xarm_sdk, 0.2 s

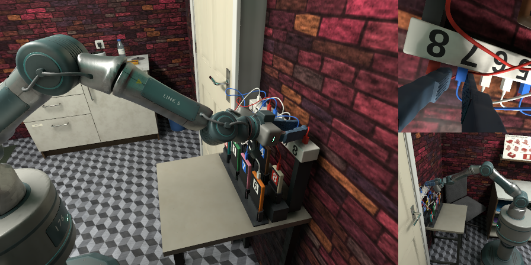R 931 -110 1020, 96 14 -22, -14 99 2, 22. Base. Camera 559 -603 1360, 16 84 -52, 97 -22 -6
arm.set_servo_cartesian([931.0, -109.5, 1020.4, 174.3, 77.0, -177.4])
arm.set_gripper_position(212)
base.move(0.0, 0.0, 0.0)

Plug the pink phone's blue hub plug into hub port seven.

arm.set_servo_cartesian([930.9, -110.8, 1017.8, 174.5, 76.9, -177.3])
arm.set_gripper_position(272)
base.move(0.0, 0.1, 0.0)
